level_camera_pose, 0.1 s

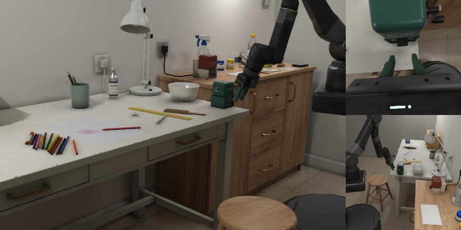R 298 381 1823, -30 91 27, 68 0 74, 39. Camera 1185, 1 25 97, 100 -3 0
R575595706470591527568500574039

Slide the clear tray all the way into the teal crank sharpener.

R580588701470591527568500573079
